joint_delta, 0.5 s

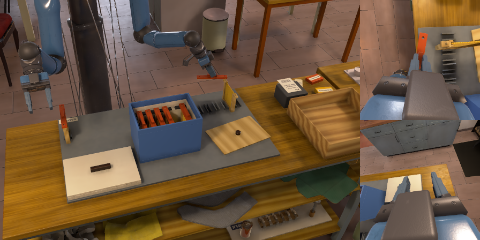R joints 31 8 129 16 -81 -13, 545 -430 330, 82 -19 -54, -22 -98 0, 58. L joints 20 -3 115 -19 -88 38, 440 423 122, 24 43 -87, 88 -48 0, 11. Torso joints 736. Base. Camera 1709 -607 1200, -63 42 -65, 54 84 2

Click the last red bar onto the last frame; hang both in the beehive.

L601494585637483208490 B500500500
